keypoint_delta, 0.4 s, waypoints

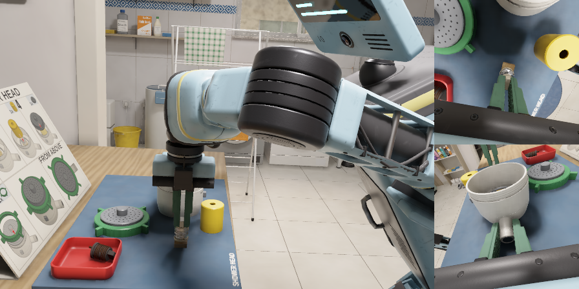R -67 376 931, 4 42 -91, -100 1 -4, 21. L -47 343 713, -1 100 0, 100 1 5, 8. Base. Camera 1254, 1 26 97, 100 -6 0

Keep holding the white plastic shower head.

R500500500478500499521499501 L500490500492500499508500500 B500500500
